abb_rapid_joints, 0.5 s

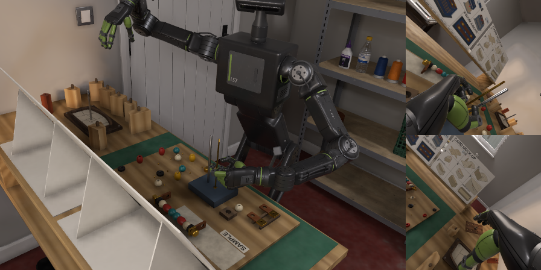R joints 122 71 -75 102 -89 101 -148, 417 -364 402, 0 0 -100, 100 0 0, 96, tips 15 -12 123, 21 106 124, 4 106 125, -13 107 122, -28 104 102. L joints 22 48 -28 92 138 -40 5, 501 157 138, -12 -99 0, -99 12 4, 15, tips 17 -26 107, 18 -68 108, 7 -44 74, -10 -41 63, -21 -39 58. Torso joints 425. Base. Camera 1345 712 817, -70 -51 -50, -61 79 5
T_ROB_R: MoveAbsJ [122.2,70.8,-74.6,102.5,-89.2,101.0,-148.4], vmax, fine, tool0;
T_ROB_R: g_MoveTo 96.0;
T_ROB_R: Set_thumb [15.0,-12.0,123.1];
T_ROB_R: Set_index [21.1,105.6,124.2];
T_ROB_R: Set_middle [3.9,106.3,125.3];
T_ROB_R: Set_ring [-12.5,106.7,121.6];
T_ROB_R: Set_little [-28.1,104.4,102.2];
T_ROB_L: MoveAbsJ [21.6,47.9,-27.9,92.1,138.0,-39.8,5.3], vmax, fine, tool0;
T_ROB_L: g_MoveTo 15.4;
T_ROB_L: Set_thumb [17.1,-25.6,106.6];
T_ROB_L: Set_index [17.6,-68.3,107.7];
T_ROB_L: Set_middle [6.5,-43.6,73.7];
T_ROB_L: Set_ring [-10.1,-41.0,63.0];
T_ROB_L: Set_little [-21.5,-39.2,58.3];
Set_torso [424.6];
Set_base [0.0,0.0,0.0];

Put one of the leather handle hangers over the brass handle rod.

T_ROB_L: MoveAbsJ [24.3,55.2,-28.7,90.3,132.9,-44.8,4.9], vmax, fine, tool0;
T_ROB_L: g_MoveTo 21.1;
T_ROB_L: Set_thumb [16.3,-21.6,106.8];
T_ROB_L: Set_index [16.9,-72.0,107.7];
T_ROB_L: Set_middle [6.5,-43.7,74.1];
T_ROB_L: Set_ring [-10.1,-40.0,65.9];
T_ROB_L: Set_little [-21.6,-39.6,59.2];
Set_base [0.2,0.1,0.0];
